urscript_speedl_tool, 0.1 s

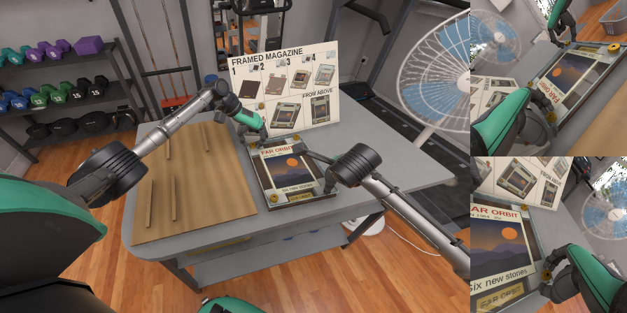R 242 459 312, 1 100 0, 56 0 83, 30, tips 15 24 124, 24 68 125, 7 69 125, -10 41 61, -22 40 55. L 34 458 495, -1 100 0, -100 -1 5, 29, tips 15 -26 124, 24 -70 125, 6 -69 125, -10 -42 60, -22 -40 54. Base. Head 25 40. Camera 1301, -4 73 69, 100 5 0

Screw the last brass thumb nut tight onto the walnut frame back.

speedl(in_tool([0.000, 0.000, 0.000, 0.02, 0.00, -1.83]), a=5) # right
rq_move(170) # right
set_thumb([0.000, 0.000, 0.000]) # right
set_index([0.000, 0.000, 0.000]) # right
set_middle([0.000, 0.000, 0.000]) # right
set_ring([0.000, 0.000, 0.000]) # right
set_little([0.000, 0.000, 0.000]) # right
speedl(in_tool([0.006, -0.001, -0.001, 0.01, 0.03, -1.85]), a=5) # left
rq_move(177) # left
set_thumb([0.000, 0.000, 0.000]) # left
set_index([0.000, 0.000, 0.000]) # left
set_middle([0.000, 0.000, 0.000]) # left
set_ring([0.000, 0.005, 0.023]) # left
set_little([0.004, 0.013, 0.016]) # left
set_base([0.000, 0.000, 0.00])
set_head([0.00, 0.00])
